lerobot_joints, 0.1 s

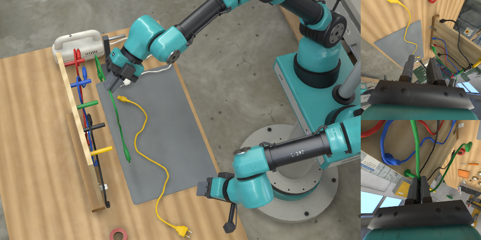R joints -20 42 65 -17 29 -55, 849 -65 407, 71 35 -61, -70 34 -62, 5. L joints 0 22 93 12 37 -125, 668 290 306, 47 -42 -77, 77 -24 60, 30. Camera 957 691 1676, -19 -41 -89, -95 31 5
{"right_j1.pos": -20.2, "right_j2.pos": 42.1, "right_j3.pos": 64.8, "right_j4.pos": -16.5, "right_j5.pos": 28.6, "right_j6.pos": -54.9, "right_grip.pos": 6, "left_j1.pos": -0.4, "left_j2.pos": 21.8, "left_j3.pos": 93.3, "left_j4.pos": 12.1, "left_j5.pos": 37.0, "left_j6.pos": -125.1, "left_grip.pos": 32}

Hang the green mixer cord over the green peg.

{"right_j1.pos": -19.9, "right_j2.pos": 44.1, "right_j3.pos": 60.7, "right_j4.pos": -15.3, "right_j5.pos": 30.5, "right_j6.pos": -56.5, "right_grip.pos": 0, "left_j1.pos": -0.4, "left_j2.pos": 21.8, "left_j3.pos": 93.3, "left_j4.pos": 12.1, "left_j5.pos": 36.9, "left_j6.pos": -125.1, "left_grip.pos": 32}
